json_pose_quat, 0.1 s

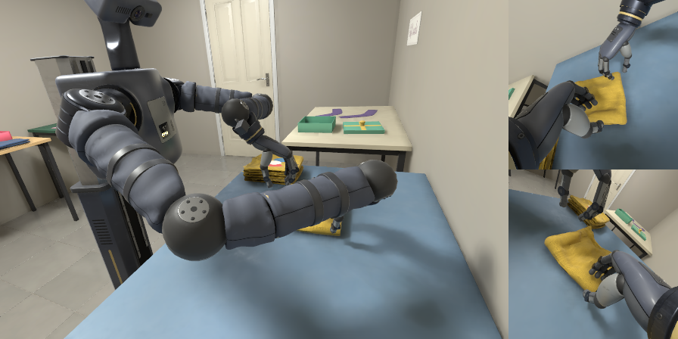R 561 -168 50, -10 16 -98, -4 99 16, 34, tips 15 23 124, 21 71 125, 4 72 125, -13 72 122, -27 73 109. L 438 -74 120, -1 -11 -99, -100 -6 1, 34, tips 15 -22 125, 21 -71 125, 4 -71 125, -13 -72 122, -28 -74 109. Base. Camera 422 -720 432, -7 92 -38, 100 4 -8
{"right": {"position": [0.561, -0.168, 0.050], "rotation": [0.047, 0.023, -0.995, -0.082], "gripper": 0.034, "thumb": [0.015, 0.023, 0.124], "index": [0.021, 0.071, 0.125], "middle": [0.004, 0.072, 0.125], "ring": [-0.013, 0.072, 0.122], "little": [-0.027, 0.073, 0.109]}, "left": {"position": [0.438, -0.074, 0.120], "rotation": [0.043, 0.729, -0.683, 0.036], "gripper": 0.034, "thumb": [0.015, -0.022, 0.125], "index": [0.021, -0.071, 0.125], "middle": [0.004, -0.071, 0.125], "ring": [-0.013, -0.072, 0.122], "little": [-0.028, -0.074, 0.109]}, "base": [0.000, 0.000, 0.000]}

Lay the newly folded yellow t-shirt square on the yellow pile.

{"right": {"thumb": [0.015, 0.022, 0.124], "index": [0.021, 0.072, 0.125], "little": [-0.027, 0.074, 0.109]}, "left": {"position": [0.434, -0.088, 0.109], "rotation": [0.028, 0.774, -0.631, 0.049], "middle": [0.004, -0.072, 0.125]}}
